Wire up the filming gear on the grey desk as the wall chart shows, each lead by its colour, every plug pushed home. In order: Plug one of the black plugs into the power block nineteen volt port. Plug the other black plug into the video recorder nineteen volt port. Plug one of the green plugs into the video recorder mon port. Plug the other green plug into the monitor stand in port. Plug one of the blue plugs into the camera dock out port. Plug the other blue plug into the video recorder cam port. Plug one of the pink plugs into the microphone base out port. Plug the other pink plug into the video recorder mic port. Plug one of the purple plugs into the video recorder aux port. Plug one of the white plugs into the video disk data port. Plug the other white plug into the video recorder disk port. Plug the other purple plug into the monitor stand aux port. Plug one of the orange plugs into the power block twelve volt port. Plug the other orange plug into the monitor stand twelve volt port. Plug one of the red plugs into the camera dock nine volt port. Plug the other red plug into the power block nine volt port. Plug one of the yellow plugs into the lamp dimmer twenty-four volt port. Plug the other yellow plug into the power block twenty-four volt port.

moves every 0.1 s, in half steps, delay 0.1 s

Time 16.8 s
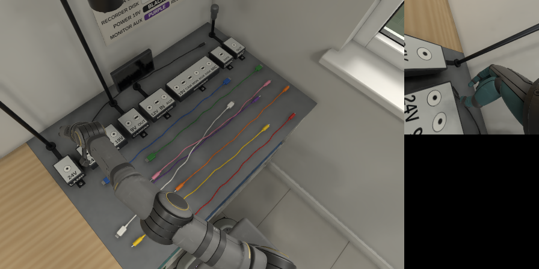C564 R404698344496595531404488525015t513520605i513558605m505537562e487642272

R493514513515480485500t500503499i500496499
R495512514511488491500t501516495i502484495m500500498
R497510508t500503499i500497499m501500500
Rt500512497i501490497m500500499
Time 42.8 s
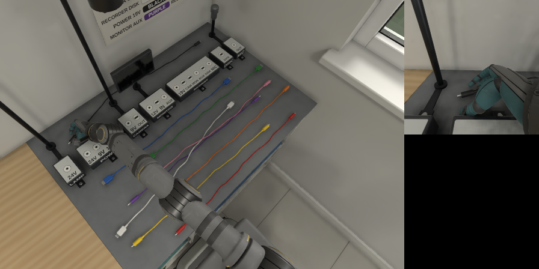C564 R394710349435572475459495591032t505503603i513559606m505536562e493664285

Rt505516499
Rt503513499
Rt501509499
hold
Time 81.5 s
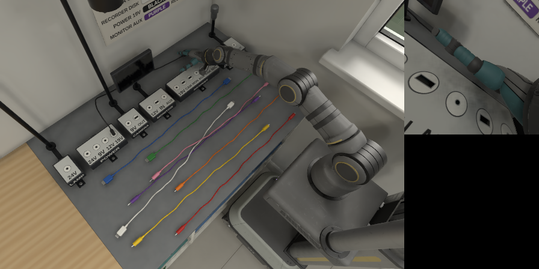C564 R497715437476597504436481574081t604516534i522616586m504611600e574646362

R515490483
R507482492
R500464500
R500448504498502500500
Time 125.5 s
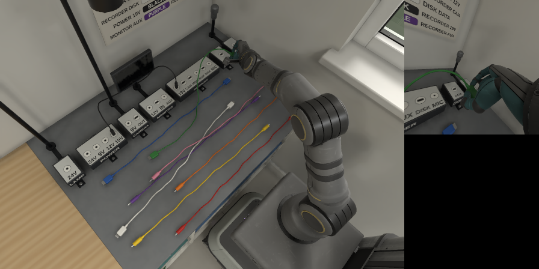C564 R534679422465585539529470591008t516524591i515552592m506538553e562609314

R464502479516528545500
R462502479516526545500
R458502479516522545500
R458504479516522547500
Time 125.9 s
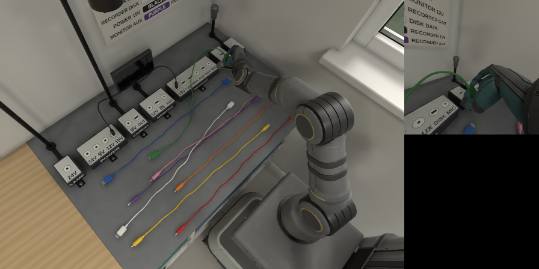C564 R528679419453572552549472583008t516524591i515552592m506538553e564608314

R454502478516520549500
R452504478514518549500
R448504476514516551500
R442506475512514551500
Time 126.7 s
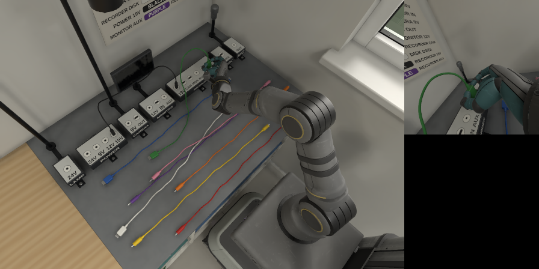C564 R511680412437533570572492569008t516524591i515552592m506538553e558613318

R414556493
R431566505503502516500
R455562512
R473550514
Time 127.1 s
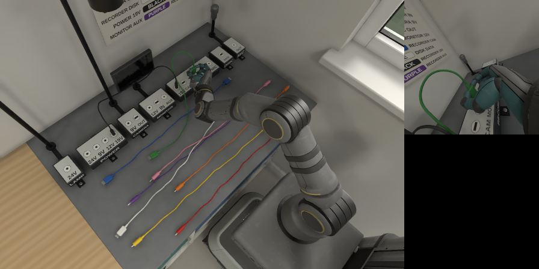C564 R498687412434522572574502567008t516524591i515552592m506538553e551623322

R485532509
R494516506
hold
hold
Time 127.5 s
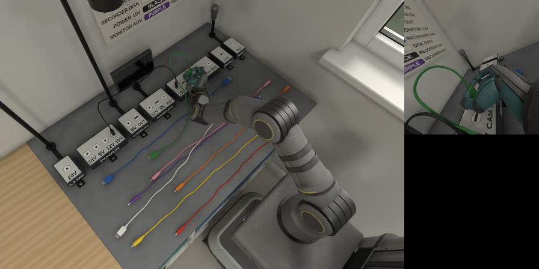C564 R495693413434521572574502567008t517524591i515552592m506538553e548629325

hold
hold
Rt501524484i505478484
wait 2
R501512512498496498500
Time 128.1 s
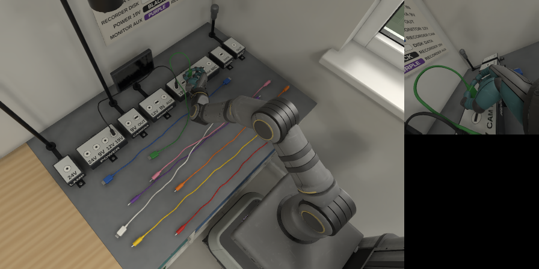C564 R495693413434521572574502567008t516524591i515552592m506538553e548629325

R502524522498490494500
R504530526
R502526520
R503516514
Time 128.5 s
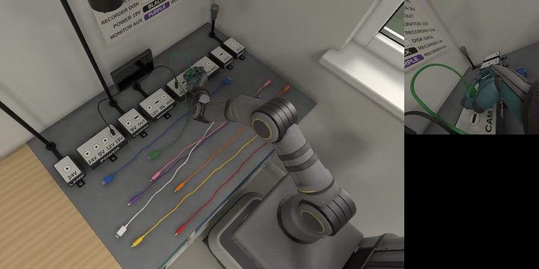C564 R495696416432523570572501570008t516525591i515552592m506538553e548631326

R501512508
R501506508
R502506506
R504504506
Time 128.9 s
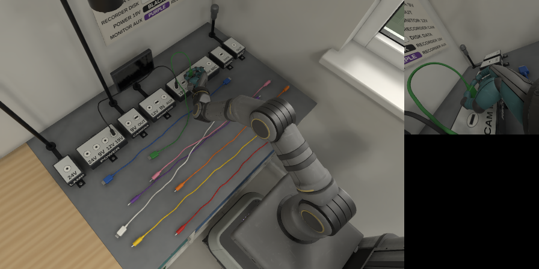C564 R495698417432523569571501570008t516525591i515552592m506538553e548633327

R504504504502500500500
R502506500508500499500
R500508494516500499500
R497512492518500499500
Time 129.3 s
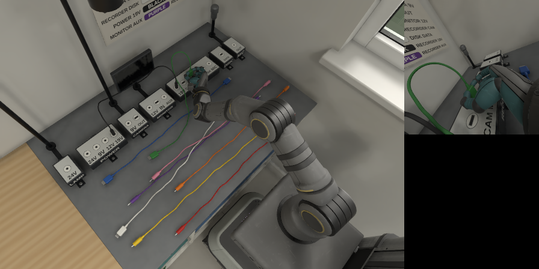C564 R496698418432522569571499570008t517525591i515552592m506538553e547634328

R497514492516500499500
R496514494
R498512496506500500500t499523484i505477483
hold
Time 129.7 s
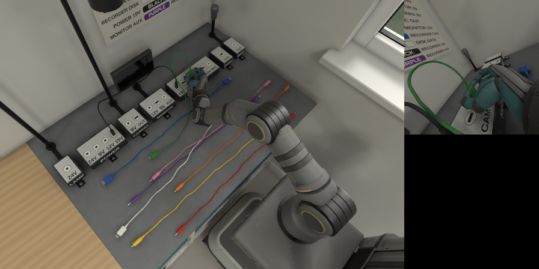C564 R495699417432517571571493570008t517525591i515552592m506538553e546637328

hold
hold
hold
R498510498
R498512498498498498500
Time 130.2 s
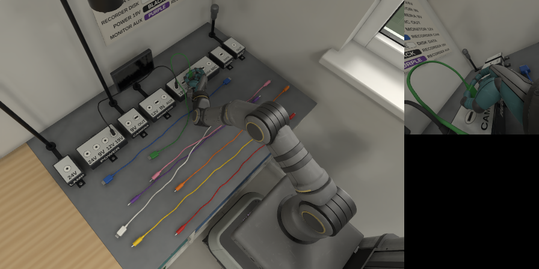C564 R495699416432516571571493570008t517525591i515552592m506538553e545638328

R498518498
R498522498
R500526498
R498526498
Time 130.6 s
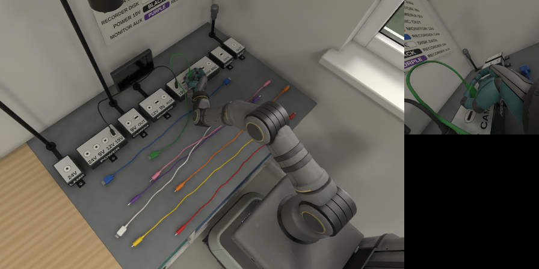C564 R495699416431516571571492570008t517525591i516552592m506538553e545638328

R498520500
hold
hold
Rt500523485
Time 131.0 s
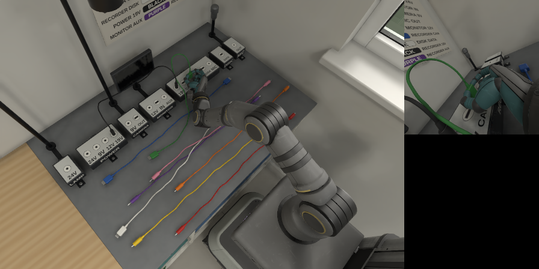C564 R495700416431516571571492570008t518525591i516552592m506538553e545639328

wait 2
R498506500t499513494i502487493
R500498500t499500500i500499500
R500492500t499499500i499501500
R498484500t498498500i499502500
R498478500t499498500i499502500
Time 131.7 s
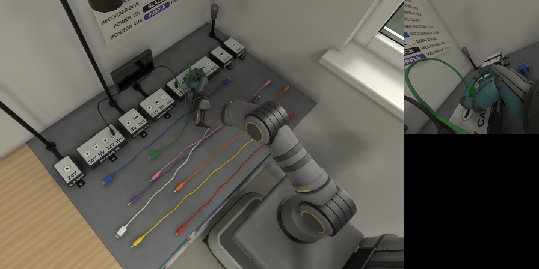C564 R495700416431517571571492570009t518524591i516553593m506538553e545638328

R500474500500500500500t500497500i500502500
R500478500i500502500
Rt500499499i500502499m500499502
Rt498501499i499501499m500499505
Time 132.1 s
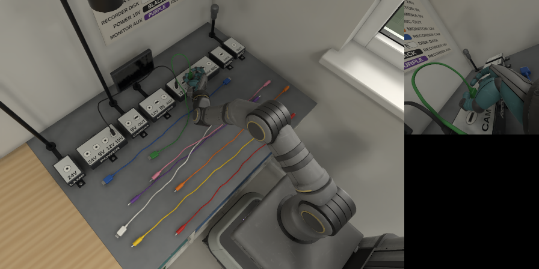C564 R495697416431517571570492571013t517521591i515556593m506538553e546636327

Ri499500499m500498506
Rm500499506
Rt499501500m500500505
Rt499501500
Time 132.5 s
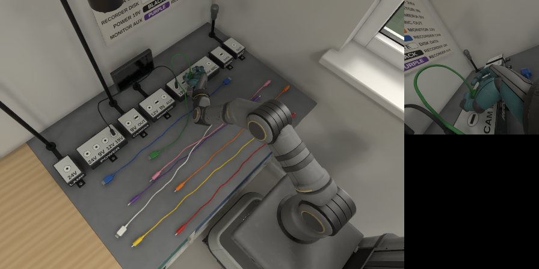C564 R495696416431517571571492571012t516522590i514557592m506536559e546635327

hold
hold
R513494489t499495500i499504500
R526484476
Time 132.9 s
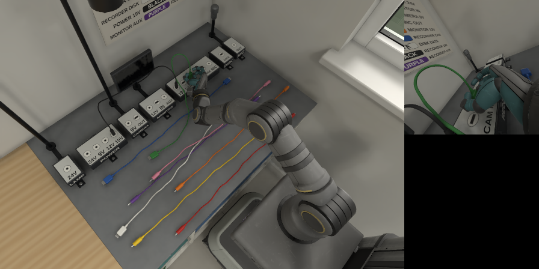C564 R495696416431517571571492571011t515523590i514557592m506537562e546635327

R541464461
R550440452500498500500
R553414444502490500500
R547398438504480498500
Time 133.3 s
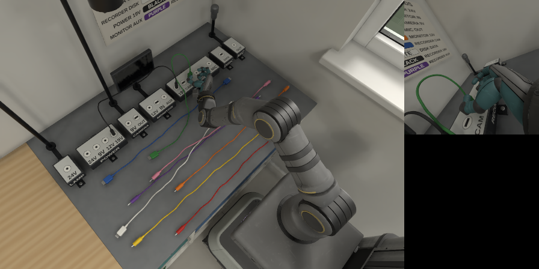C564 R501691410431517570570493571018t514518590i514561592m506537562e548629325

R530406424506466496500
R507428412508458495500
R487460409509450491500
R475484414511450489500
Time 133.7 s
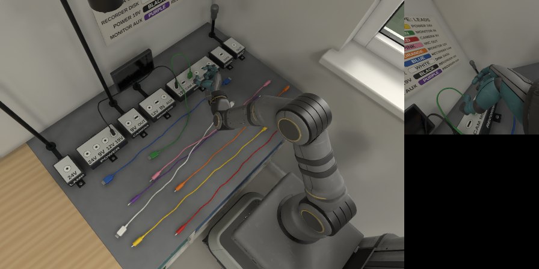C564 R504678399421517559558489581018t514518590i514561592m506537562e556614317

R470500423511448485500
R467508431511450483500
R469510437512450481500
R469512441512450479500
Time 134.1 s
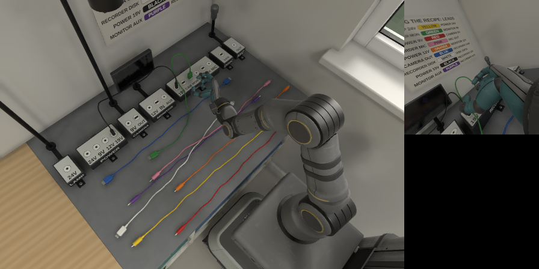C564 R499677386410521538534481592018t514518590i514561592m506537562e560609314

R470512443512452475500
R470512445510454473500
R470510447510456469500
R470508447509458467500
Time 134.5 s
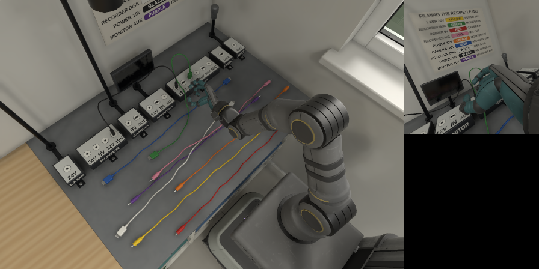C564 R494680377406531516508472596018t514518590i514561592m506537562e561608313

R470508447507460464500
R470508447507462462500
R468508445505464460500
R468508445503464458500
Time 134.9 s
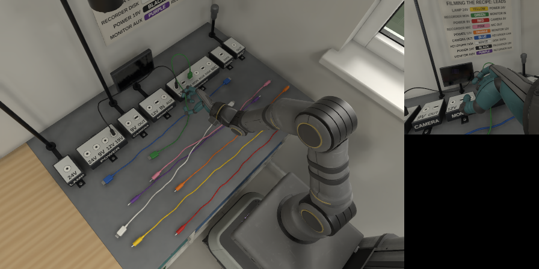C564 R490682368412547499483470594018t514518590i514561592m506537562e563606310

R464508443499466456500
R463510439497468456500
R459512433496470454500
R458518426496472454500
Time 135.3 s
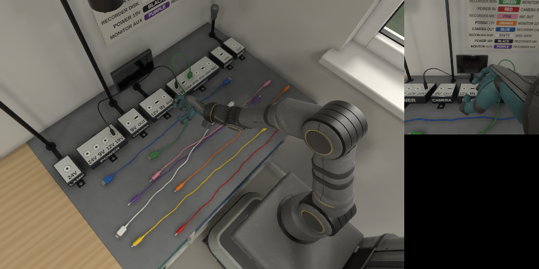C564 R485684359426566484460476589018t514518590i514561592m506537562e565603305

R452528418494474453500
R449542414492478453500
R454556422493482461500
R465568441494486469500
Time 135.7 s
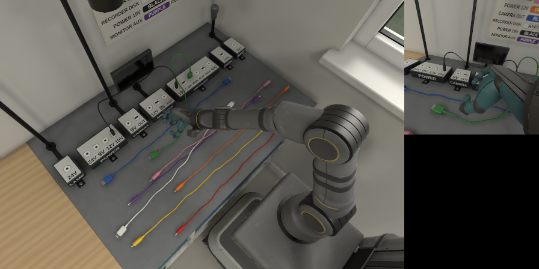C564 R478689346447580473445492583018t514518590i514561592m506537562e564602303

R479568464495492482500
R489558483
R496538494498498496500
hold
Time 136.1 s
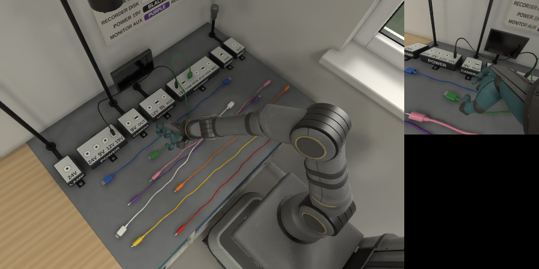C564 R474699340457585468440500580018t514518590i514561592m506537562e559605305

hold
hold
hold
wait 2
R494510496
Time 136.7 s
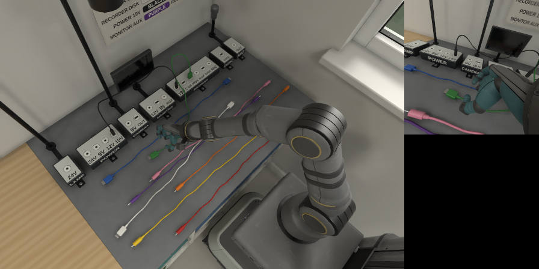C564 R474700340457585468440500580018t514518590i514561592m506537562e558606306

R489520491
R479534484500498500500
R475542482
R473546482
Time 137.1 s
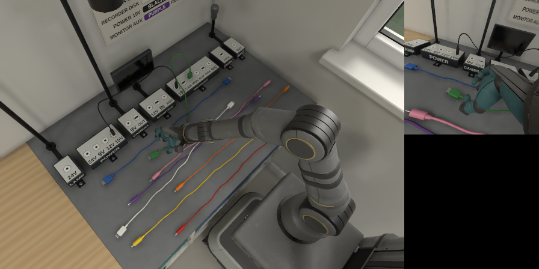C564 R472703339457585468440500580018t514518590i514561592m506537562e555607306

R473548482
R479542486
R485538489500500500500
R491530493
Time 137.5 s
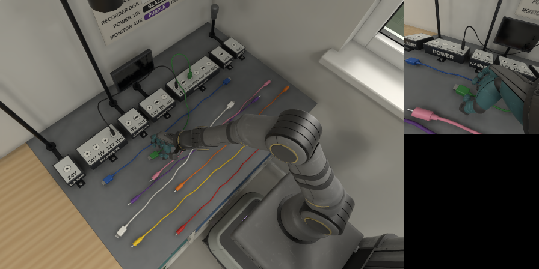C564 R469710336458585468439500579018t514518590i514561592m506537562e549611305

R496524498
R498516500
hold
hold
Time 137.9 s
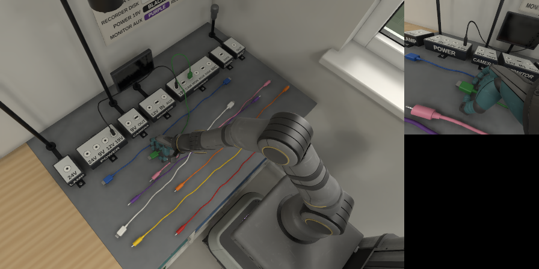C564 R468714335458585468439500579018t514518590i514561592m506537562e545614305

hold
Rt500502500i500497500
Rt500505500i500495500
hold
Ri500495500
